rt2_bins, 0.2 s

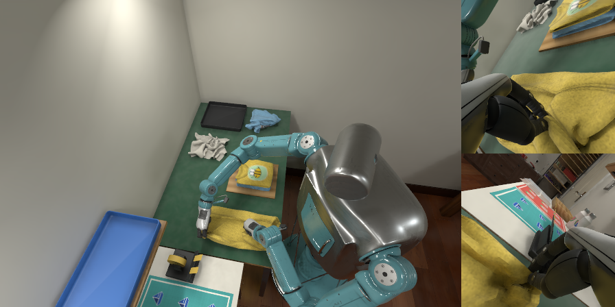R 566 -167 43, 13 20 -97, 51 82 24, 0, tips 15 47 122, 22 55 125, 5 53 124. L 356 -102 61, 0 0 -100, -45 89 0, 0, tips 15 -47 122, 22 -58 126, 5 -48 121. Base. Camera 507 304 1195, -12 -61 -78, -96 26 -5

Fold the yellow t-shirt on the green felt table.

0 128 127 128 131 126 129 255 128 128 128 128 128 128 128 128 128 124 124 128 128 129 120 255 128 128 128 128 128 128 128 128 128 128 128 128
